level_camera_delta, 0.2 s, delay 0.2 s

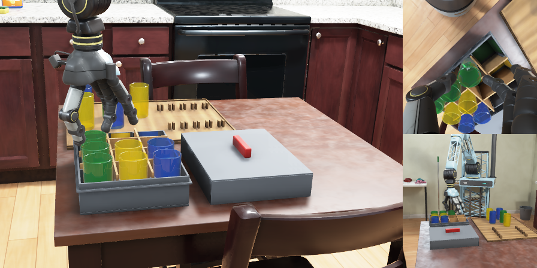R -220 374 1072, 2 100 4, 51 -4 86, 59, tips 0 -43 176, 30 97 175, 0 39 178, -30 101 174. Camera 1247, 1 33 94, 100 -3 0

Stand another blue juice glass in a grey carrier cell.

R488459542500499500509t500496500i500526483m500505500r500522485
